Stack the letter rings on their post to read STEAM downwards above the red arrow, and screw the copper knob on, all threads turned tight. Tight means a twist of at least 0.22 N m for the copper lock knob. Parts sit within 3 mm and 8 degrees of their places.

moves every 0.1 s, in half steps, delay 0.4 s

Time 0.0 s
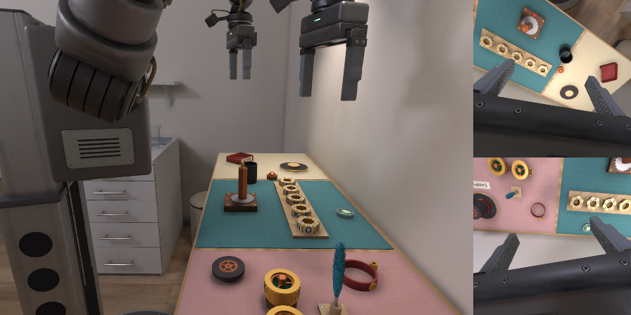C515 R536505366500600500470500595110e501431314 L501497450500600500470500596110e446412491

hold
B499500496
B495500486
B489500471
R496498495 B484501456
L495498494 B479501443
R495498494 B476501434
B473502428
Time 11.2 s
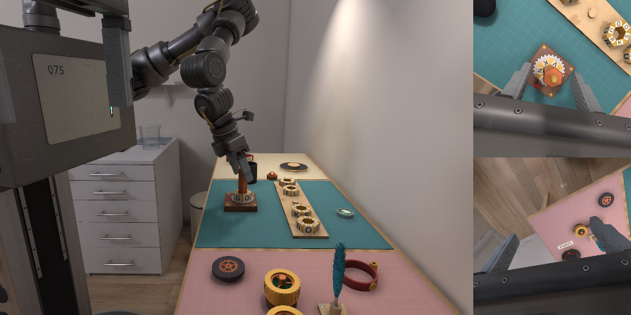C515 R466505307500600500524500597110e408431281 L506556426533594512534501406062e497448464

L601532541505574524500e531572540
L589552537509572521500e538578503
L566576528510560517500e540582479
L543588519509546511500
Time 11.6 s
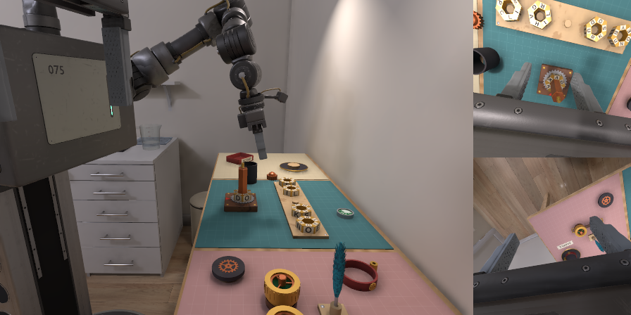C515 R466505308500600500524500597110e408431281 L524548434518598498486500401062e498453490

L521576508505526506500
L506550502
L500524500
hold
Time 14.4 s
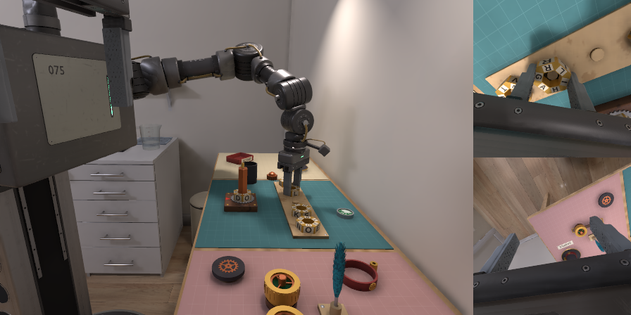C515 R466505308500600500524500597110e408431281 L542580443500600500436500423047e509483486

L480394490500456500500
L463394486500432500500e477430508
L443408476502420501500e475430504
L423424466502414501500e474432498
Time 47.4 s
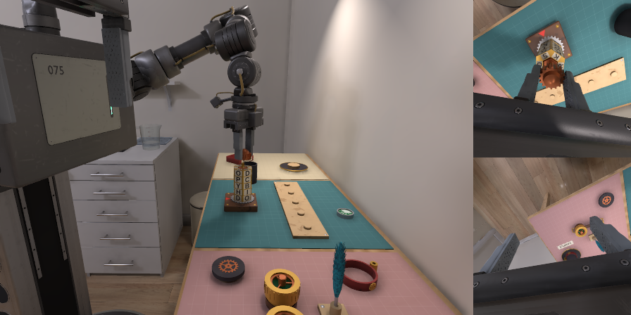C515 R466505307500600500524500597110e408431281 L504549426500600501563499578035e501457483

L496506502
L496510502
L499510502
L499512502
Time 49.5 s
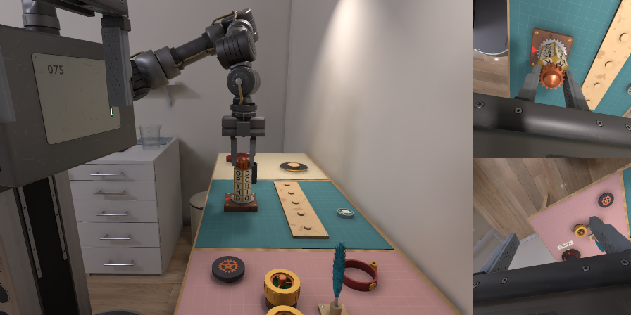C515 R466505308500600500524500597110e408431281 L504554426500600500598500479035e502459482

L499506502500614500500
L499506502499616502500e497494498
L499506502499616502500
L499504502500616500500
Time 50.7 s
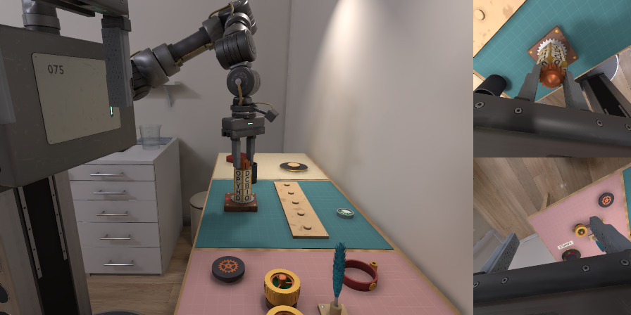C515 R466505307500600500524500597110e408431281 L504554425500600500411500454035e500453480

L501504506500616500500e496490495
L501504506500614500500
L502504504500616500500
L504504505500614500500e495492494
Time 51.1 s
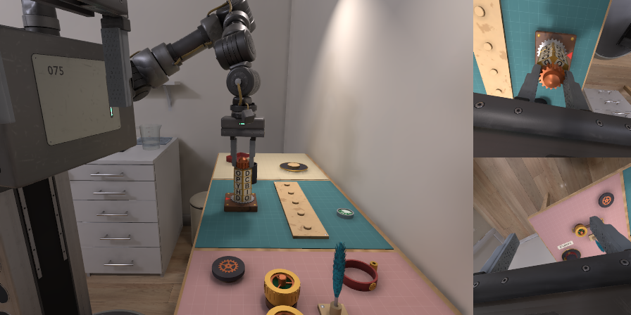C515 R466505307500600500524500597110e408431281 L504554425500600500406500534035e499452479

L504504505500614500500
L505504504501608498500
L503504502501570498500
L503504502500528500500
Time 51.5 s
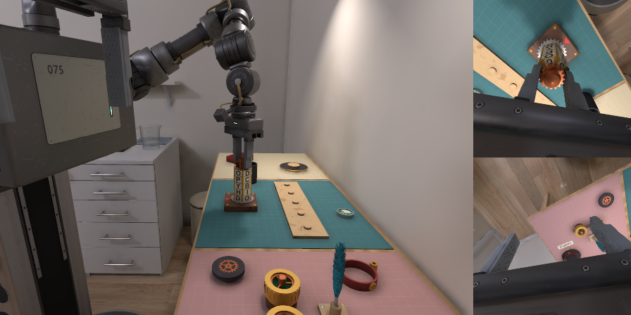C515 R466505307500600500524500597110e408431281 L504554425500600500460500591035e498450478

hold
hold
L503504502500500500511
hold
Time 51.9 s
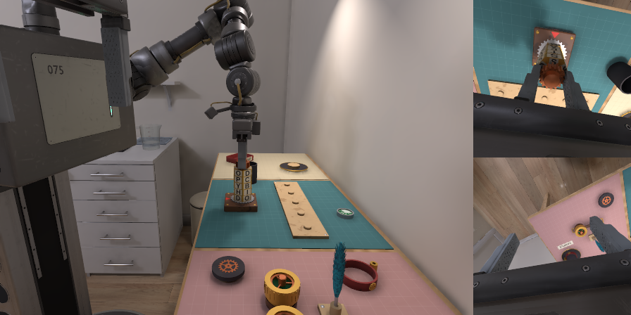C515 R466505308500600500524500597110e408431281 L504554426500600500509500600035e497449477

hold
hold
L500500500500492500500
L498498499500454500500
L500498500500414500500e502504501
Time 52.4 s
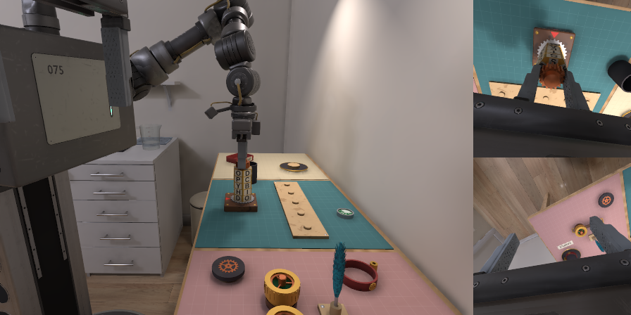C515 R466505307500600500524500597110e408431281 L504554426500600500510500600046e497449477

L500500500500390500500
L500500500501386498500
L500500500500386500500e503508502
L500500500500384500500
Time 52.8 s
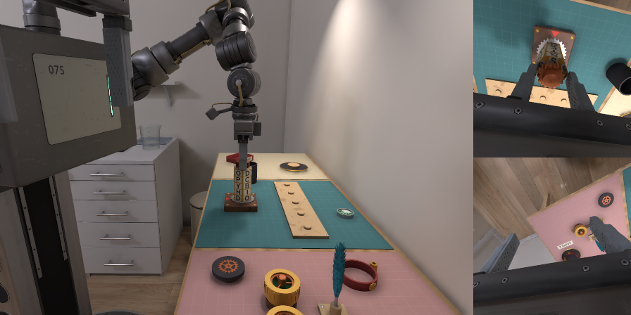C515 R466505307500600500524500597110e408431281 L504554426499600500488500599046e498450477

L499500502500384500500
L499500502500384500500
L500500500500386500500e503506502
L500500500500386500500
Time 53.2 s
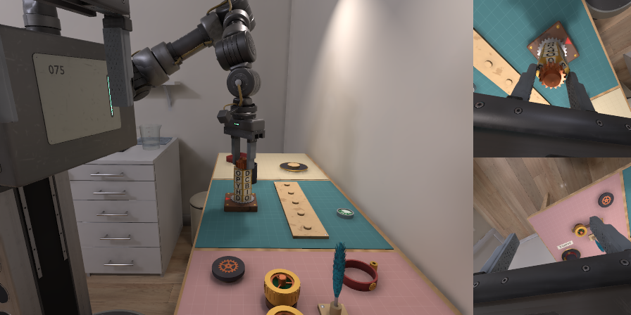C515 R466505308500600500524500597110e408431281 L504554426500600500420500560046e499451478

L500500500500384500500
L500500500500384500500e503508502
L500500500500386500500
L500500500500384500500
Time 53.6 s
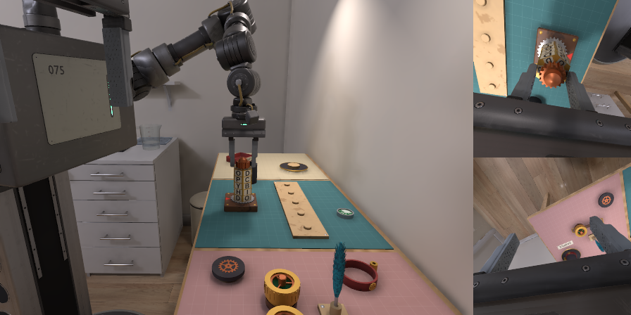C515 R466505308500600500524500597110e408431281 L504554426500600500402500482046e500453480

L500500500502386501500
L500500500502384501500e503506500
L498500499500384500500
L498500499501384498500
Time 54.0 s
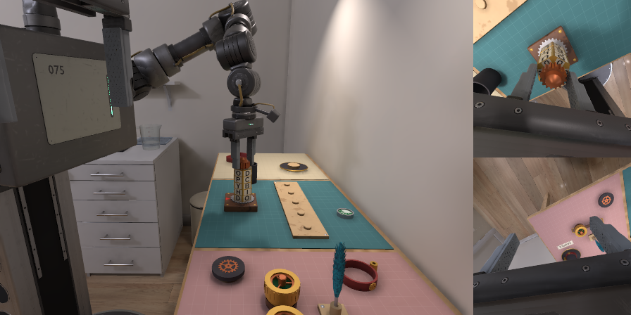C515 R466505308500600500524500597110e408431281 L504554426500600500446500416046e501455481

L499500502500386500500e503506502
L502500501500386500500
L502500501500384500500
L500500500500384500500e503508502
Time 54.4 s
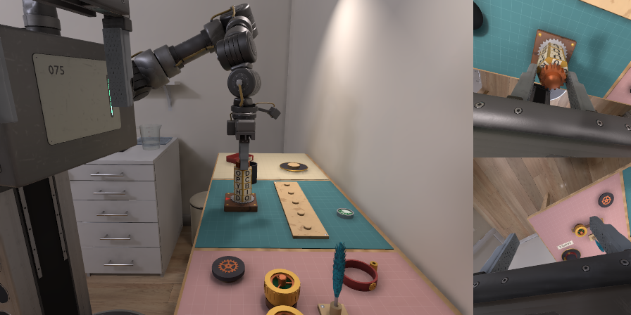C515 R466505307500600500524500597110e408431281 L504554426500600500526500403046e501457481

L500500500500384500500
L498500499500386500500
L500500500500384500500e503508502
L500500500500386500500
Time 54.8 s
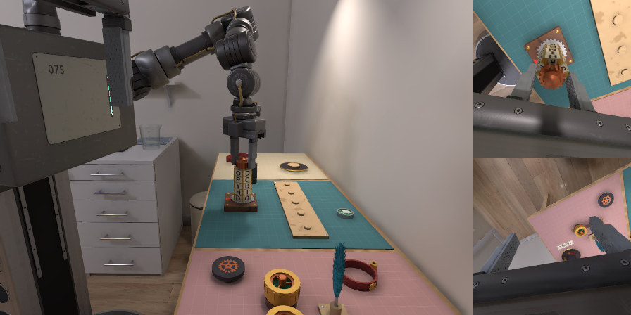C515 R466505308500600500524500597110e408431281 L504554426500600500588500453046e502459482

L499500502500384500500
L499500502500392500500e502506501
L500500500500432500500
L500500500500472500500
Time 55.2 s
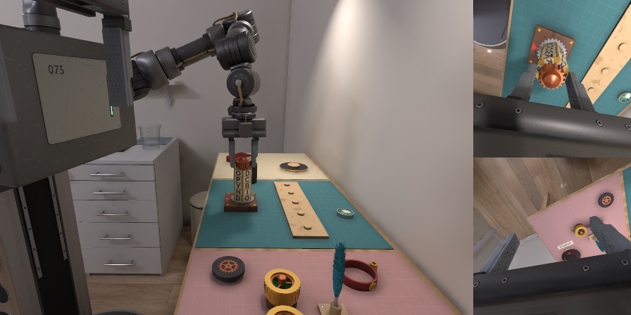C515 R466505308500600500524500597110e408431281 L505554426500600500595500532046e503460482

hold
L500500500500500500478
hold
hold
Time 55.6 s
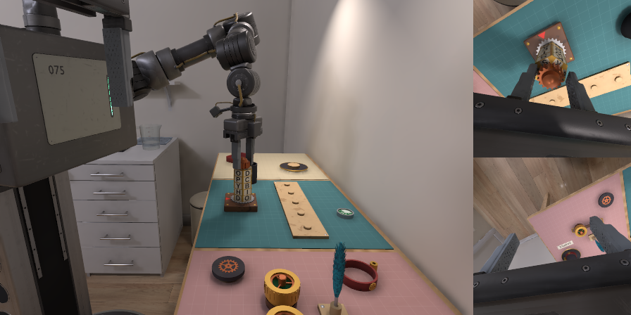C515 R466505308500600500524500597110e408431281 L504554426500600500559500581046e503461482

hold
hold
hold
L500500503500508500500
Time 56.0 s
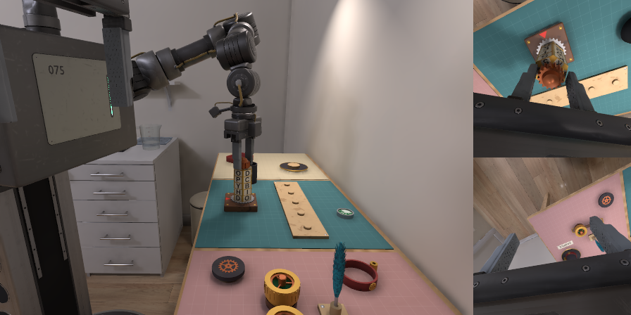C515 R466505308500600500524500597110e408431281 L504554426500600500558500581036e503461482

L500500503500546500500
L500500503500588500500e497492498
L500500503500610500500
L500500503500616500500
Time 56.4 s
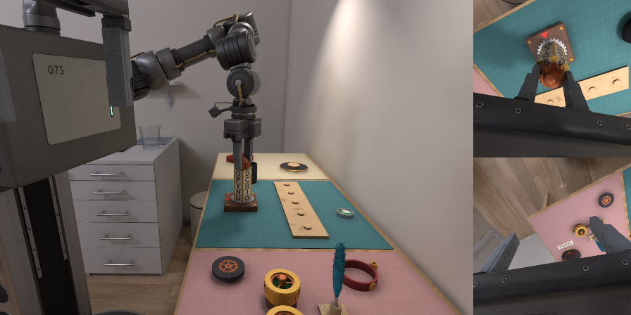C515 R466505307500600500524500597110e408431281 L504554426500600500559500580035e503461482

L500500503500618500500e495490496
L500500503500616500500
L500500503500616500500
L500498503500616500500e495490496
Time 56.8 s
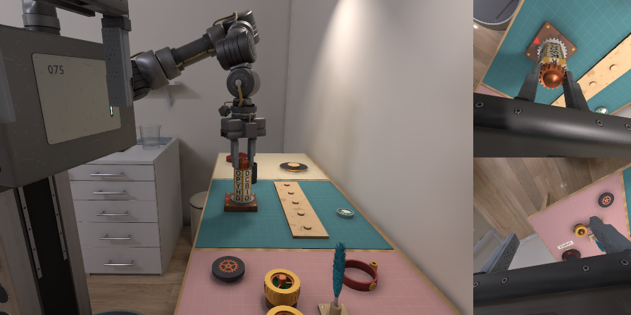C515 R466505307500600500524500597110e408431281 L504554426500600500597500524035e503460482

L500498503500616500500
L500498503500618500500
L500498503500618500500e495488496
L500498503500618500500
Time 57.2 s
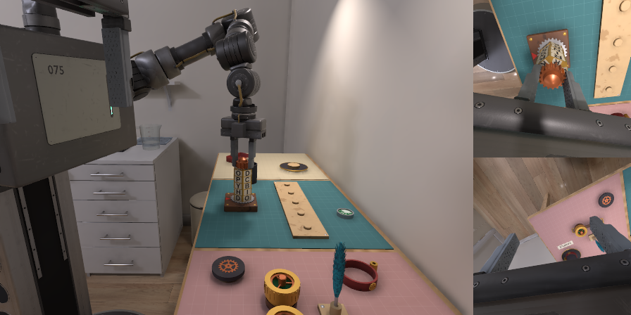C515 R466505307500600500524500597110e408431281 L504555426500600500584500445035e502458481

L500498503500618500500
L500498503500616500500e494490498
L500498503500616500500
L500498503500616500500
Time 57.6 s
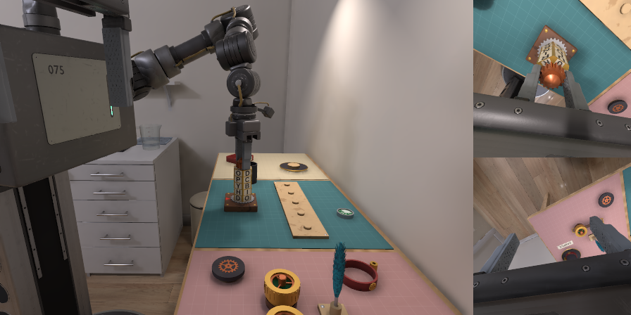C515 R466505307500600500524500597110e408431281 L504555426500600500516500401035e501456480

L500498503500618500500e494488498
L500498503500618500500
L500498503500616500500
L500498503500616500500e495488496
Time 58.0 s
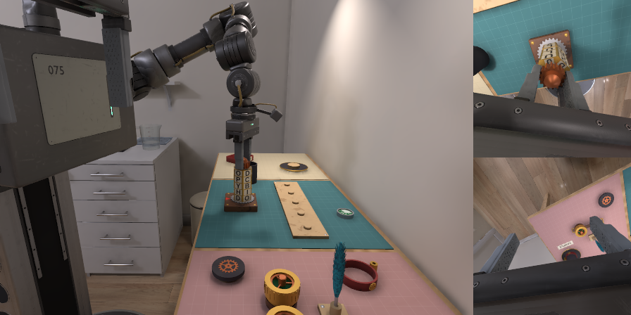C515 R466505307500600500524500597110e408431281 L504555426500600500439500421035e501455480

L500498503500616500500
L500498503500616500500
L500498503500618500500e492488497
L500498503500616500500
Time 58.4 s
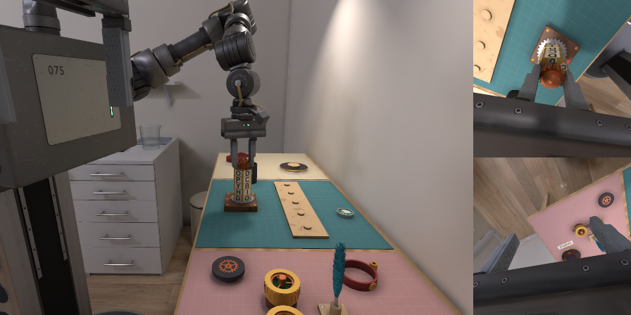C515 R466505307500600500524500597110e408431281 L504555426500600500400500492035e500453479

L500498503500616500500
L500498503500618500500e494488495
L500498503500616500500
L500498503500610500500
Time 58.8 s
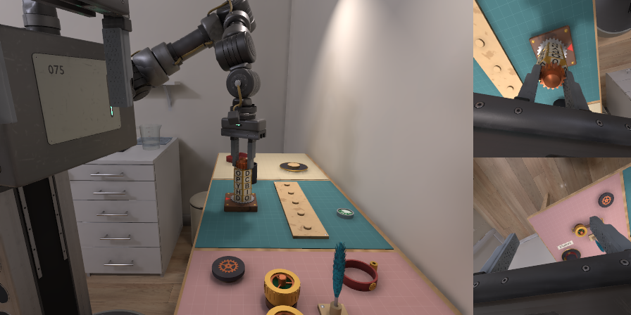C515 R466505307500600500524500597110e408431281 L504555426500600500425500567035e499451478

L500498503500570500500
L500498503500530500500
hold
hold
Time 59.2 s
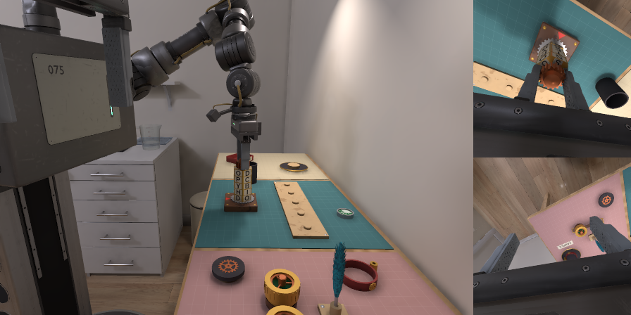C515 R466505307500600500524500597110e408431281 L504555426500600500496500600035e498450477

L500498503500500500511
hold
hold
hold
L500498500500492500500
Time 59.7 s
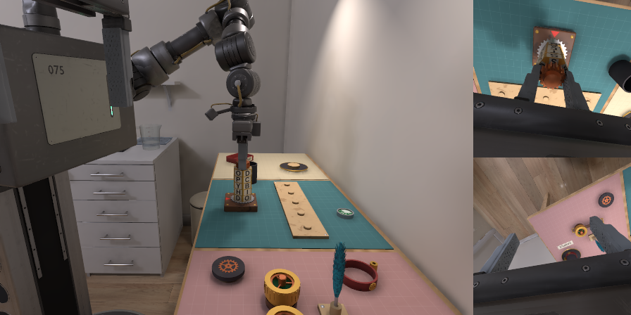C515 R466505307500600500524500597110e408431281 L504555426500600500510500600035e498450477

L500498500500454500500e498498499
L500500500500414500500
L500500500500390500500
L500500500500386500500
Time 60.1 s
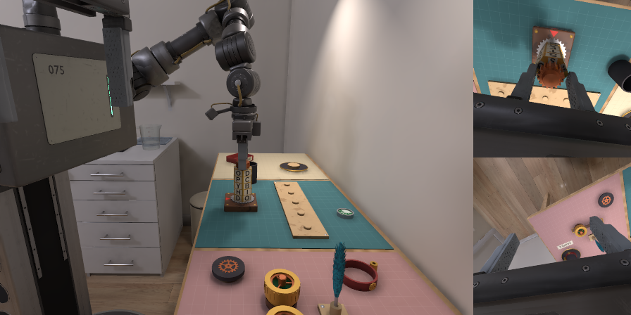C515 R466505308500600500524500597110e408431281 L504554426500600500508500600046e498449477

L500500500500384500500e503506502
L500500500500386500500
L500500500500386500500
L500500500500386500500e504508505
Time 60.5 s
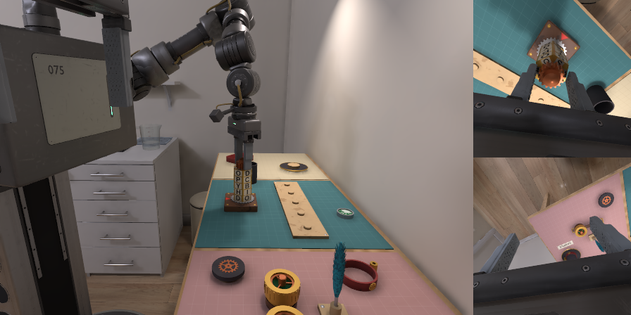C515 R466505308500600500524500597110e408431281 L504554426500600500442500581046e498451478

L500500500500384500500
L500500500500384500500
L500500500500384500500e504506505
L500500500500386500500
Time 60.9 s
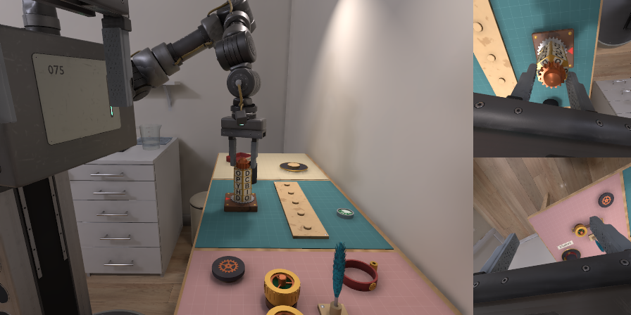C515 R466505307500600500524500597110e408431281 L504554426500600500401500513046e499453479

L499500502500384500500
L497500500500384500500
L500500500500384500500e502504501
L500500500500386500500
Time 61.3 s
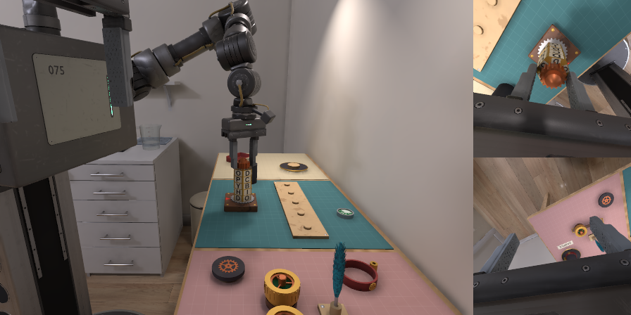C515 R466505308500600500524500597110e408431281 L505554426500600500423500436046e500454480

L500498500500386500500
L498500499502384501500
L500500500502386501500e503506500
L500500500500386500500
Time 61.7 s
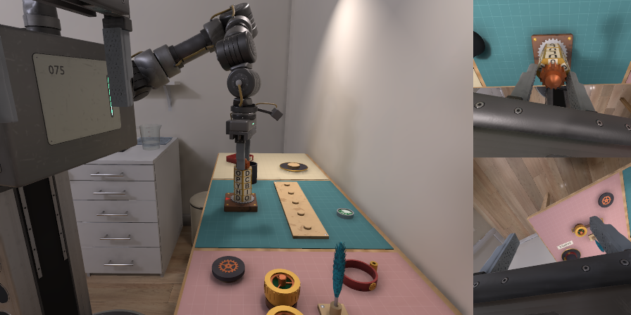C515 R466505308500600500524500597110e408431281 L504554426500600500495500400046e501456481

L500498500500384500500
L499500502500384500500e503506502
L499500502500386500500
L500500500500386500500
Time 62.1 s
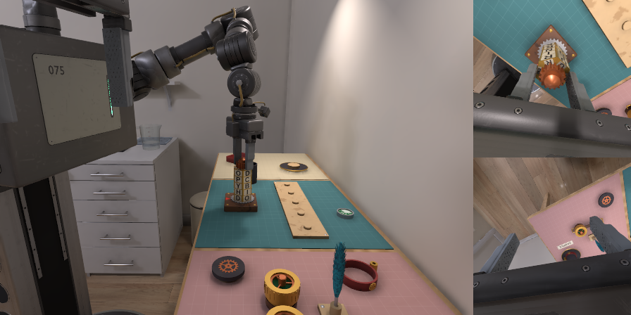C515 R466505308500600500524500597110e408431281 L504554426500600500570500428046e502458481

L500500500500384500500
L500500500500384500500e503508500
L500500500502384501500
L500500500502392501500
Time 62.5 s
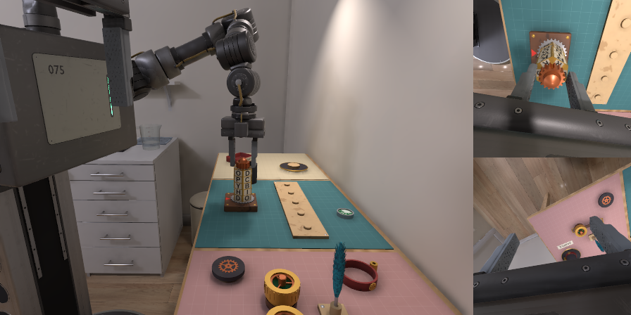C515 R466505308500600500524500597110e408431281 L504554426500600500600500502046e502460482

L500500500500432500500e500502500
L500500500498472499500
hold
L500500500500500500478
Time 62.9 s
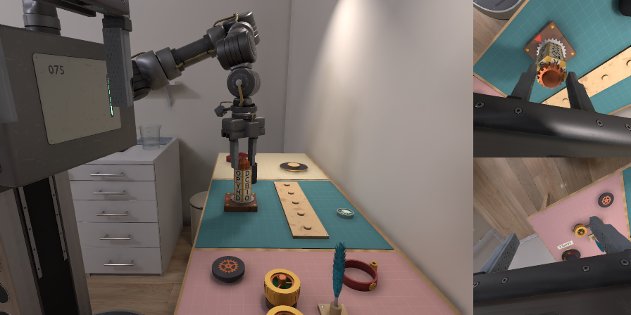C515 R466505308500600500524500597110e408431281 L504554426500600500568500574046e503462482

L500500500
hold
hold
L500500503500508500500
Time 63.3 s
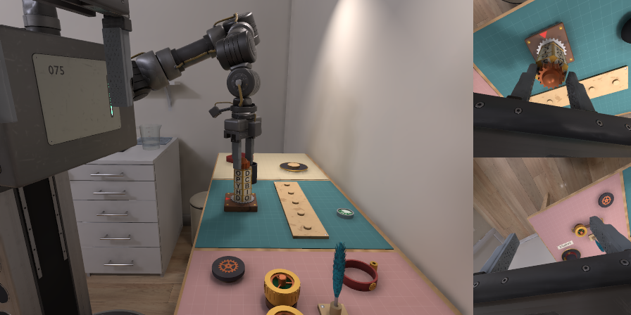C515 R466505308500600500524500597110e408431281 L504554426500600500558500582046e503461483

L500500503500546500500
L500500503500588500500
L500500503500610500500e495490496
L500500503500616500500
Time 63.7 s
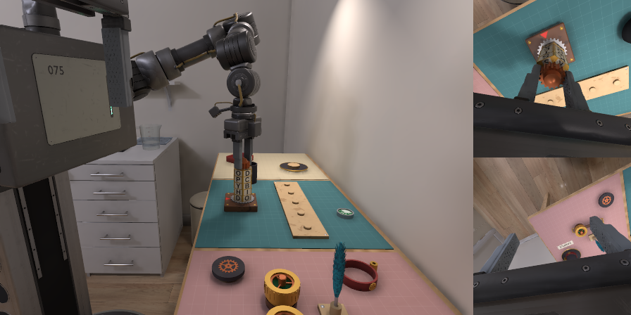C515 R466505307500600500524500597110e408431281 L504554426500600500560500580035e503461483

L500500503500616500500
L500500503500616500500e497490498
L500500503500616500500
L500500503500616500500
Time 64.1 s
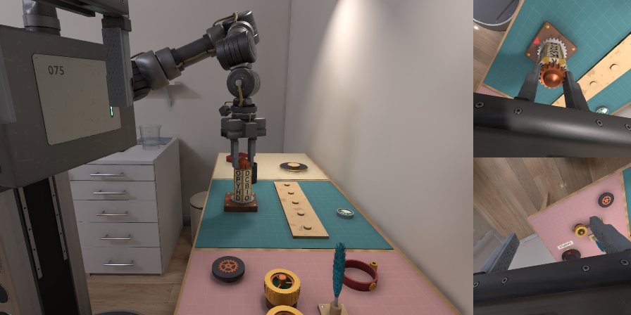C515 R466505307500600500524500597110e408431281 L504554426500600500597500523035e502460482

L500500503500616500500e495490496
L500500503500616500500
L500500503500616500500
L500498503500616500500e494488498
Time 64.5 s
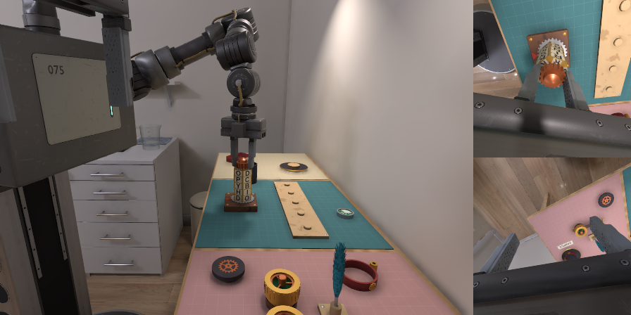C515 R466505307500600500524500597110e408431281 L504554426500600500583500445035e502459481

L500498503500616500500
L500498503500616500500
L500498503500616500500e496490499
L500498503500616500500
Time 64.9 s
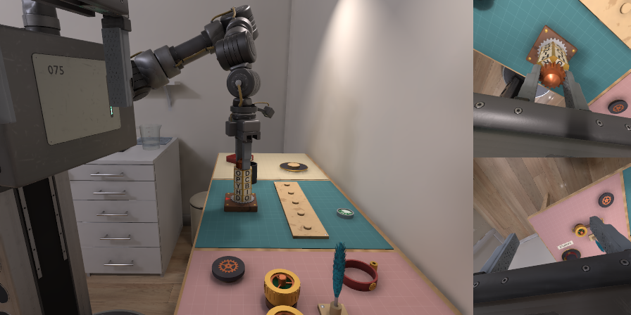C515 R466505307500600500524500597110e408431281 L504555426500600500516500401035e501457480

L500498503499616502500e494488498
L500498503499616502500
L500498503500616500500
L500498503500616500500e494490498
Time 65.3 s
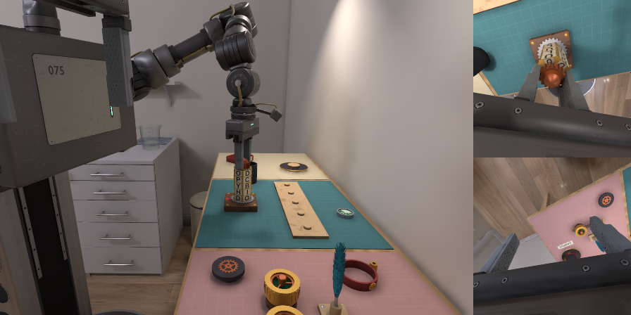C515 R466505307500600500524500597110e408431281 L504555426500600500439500421035e500455480

L500498503499618502500
L500498503500618500500e494488495
L500498503500618500500
L500498503500616500500
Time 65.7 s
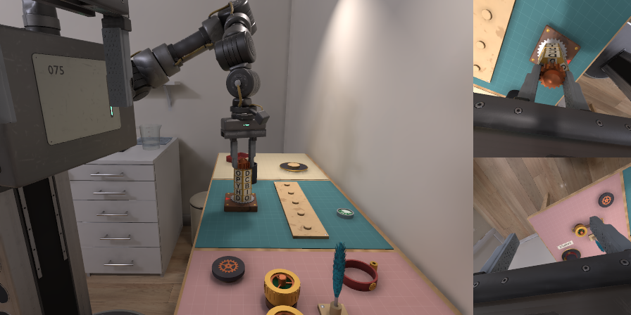C515 R466505307500600500524500597110e408431281 L504555426500600500400500491035e500453479

L500498503500616500500e494488495
L500498503500616500500
L500498503500616500500
L500498503500608500500
